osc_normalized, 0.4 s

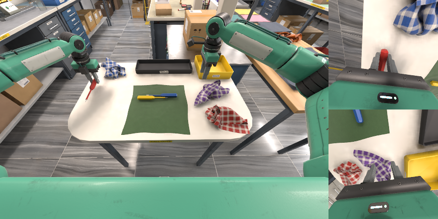R 651 -200 113, -1 0 -100, 100 0 -1, 45. L 676 395 44, 0 1 -100, 5 -100 -1, 22. Base. Head 0 52. Camera 131 1 486, 61 0 -79, 0 -100 0

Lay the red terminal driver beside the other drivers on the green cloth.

[0.000, 0.000, 0.000, 0.000, 0.000, 0.000, 0.19, -0.058, -0.133, 0.055, 0.000, 0.001, -0.078, 0.68, 0.000, 0.000, 0.000, 0.000, 0.000]
